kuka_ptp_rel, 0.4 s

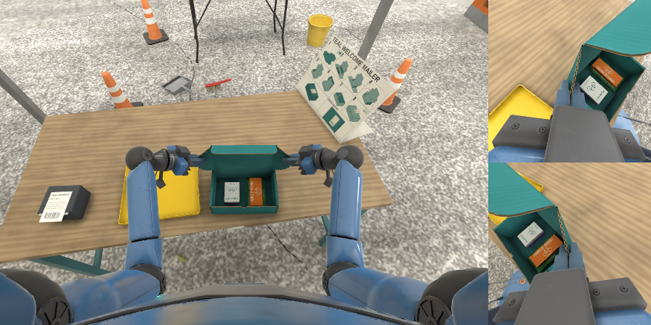R joints 11 7 99 43 -85 -61, 558 -155 979, 41 61 -67, 82 -57 -2, 6. L joints 11 6 100 43 -84 -60, 557 152 978, 42 -61 -67, -81 -59 3, 6. Torso joints 768. Base. Head 0 57. Camera 99 0 1680, 54 0 -84, 0 -100 0

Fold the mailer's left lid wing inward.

R: PTP_REL {A1 -12.06, A2 -11.01, A3 12.61, A4 -22.73, A5 18.77, A6 34.38}
R: GRIP(0.0)
L: PTP_REL {A1 -12.70, A2 -10.66, A3 12.28, A4 -23.86, A5 18.39, A6 35.13}
L: GRIP(0.4)
